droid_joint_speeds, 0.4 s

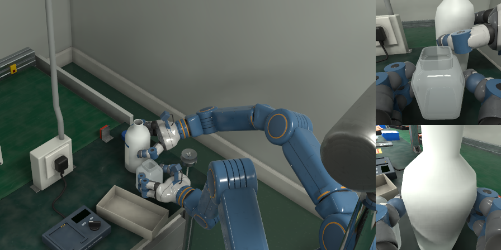R joints 26 66 11 57 60 56 -33, 703 -186 96, 53 81 -25, 84 -54 0, 65, tips 0 -45 116, 15 43 117, -15 43 117. L joints -44 76 -14 96 38 -66 75, 598 -135 68, 99 -8 -14, -8 -100 0, 54, tips 0 39 115, 15 -37 117, -16 -38 117. Torso joints 67. Camera -183 787 1303, 45 -61 -65, -76 -65 8

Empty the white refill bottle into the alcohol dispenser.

[-0.02, -0.09, 0.00, 0.05, -0.02, 0.01, 0.03, 0.56, 0.000, 0.000, 0.000, 0.000, 0.000, 0.000, 0.000, 0.000, 0.000, -0.04, -0.08, 0.01, 0.13, -0.01, -0.05, 0.02, 0.66, 0.000, 0.000, 0.000, 0.000, 0.000, 0.000, 0.000, 0.000, 0.000, 0.000]
